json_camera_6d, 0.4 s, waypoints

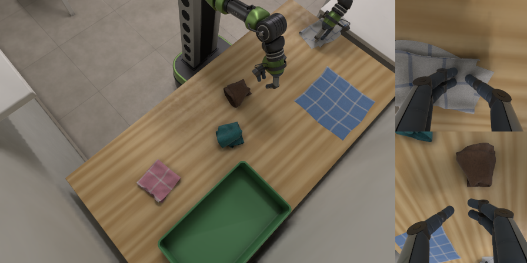R 270 -201 965, 0 33 94, -50 -82 28, 25, tips 0 -21 145, 12 20 147, -12 20 146. L 594 -458 1174, -1 34 94, -74 63 -23, 14, tips 0 16 145, 12 -15 146, -12 -15 147. Base. Camera 1750, 1 -33 -94
{"right": {"position": [0.270, -0.201, 0.965], "rotation": [-0.865, 0.472, -0.169, -0.501, -0.818, 0.283], "gripper": 0.025, "thumb": [0.000, -0.021, 0.145], "index": [0.012, 0.020, 0.147], "middle": [-0.012, 0.020, 0.146]}, "left": {"position": [0.594, -0.458, 1.174], "rotation": [0.671, 0.700, -0.245, -0.741, 0.630, -0.231], "gripper": 0.014, "thumb": [0.000, 0.016, 0.145], "index": [0.012, -0.015, 0.146], "middle": [-0.012, -0.015, 0.147]}, "base": [0.000, 0.000, 0.000]}

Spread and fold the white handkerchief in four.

{"right": {"position": [0.271, -0.201, 0.965], "rotation": [-0.860, 0.480, -0.176, -0.511, -0.813, 0.279], "gripper": 0.025, "thumb": [0.000, -0.022, 0.146], "index": [0.012, 0.021, 0.147], "middle": [-0.012, 0.021, 0.146]}, "left": {"position": [0.583, -0.447, 1.172], "rotation": [0.671, 0.700, -0.244, -0.742, 0.630, -0.230], "gripper": 0.014, "thumb": [0.000, 0.016, 0.146], "index": [0.012, -0.015, 0.146], "middle": [-0.012, -0.015, 0.147]}, "base": [0.000, 0.000, 0.000]}
